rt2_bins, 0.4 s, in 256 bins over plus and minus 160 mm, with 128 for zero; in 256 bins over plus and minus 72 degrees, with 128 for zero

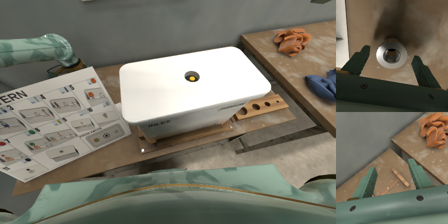R 618 -452 372, 76 -31 -57, -37 -93 1, 60. L 586 340 58, 0 0 -100, 94 34 0, 80. Base. Camera 183 -5 504, 47 -4 -88, -8 -100 0

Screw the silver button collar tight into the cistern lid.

0 128 128 128 128 128 128 117 128 128 126 128 128 128 68 128 128 128
